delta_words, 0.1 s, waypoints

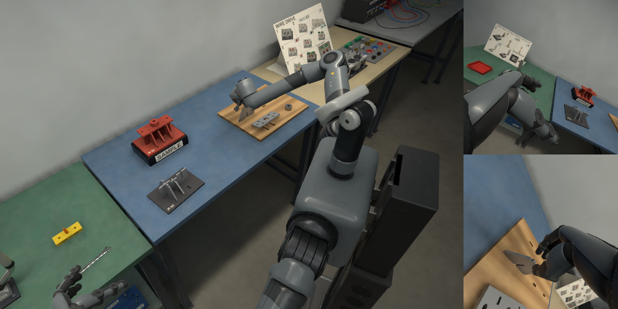R 19 858 1212, 37 86 35, -69 0 73, 22, tips 17 28 123, 25 66 124, 6 66 124, -13 41 67. L -322 647 272, 27 50 82, 96 -9 -26, 96, tips 17 13 122, 29 -106 123, 6 -107 125, -18 -107 121. Base. Camera 954, -3 70 71, 100 4 0

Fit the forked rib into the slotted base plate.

R left 2 down 11 close 1t500501500i500500500m500500500r500500500 L right 0 tipaway 1 B500500500
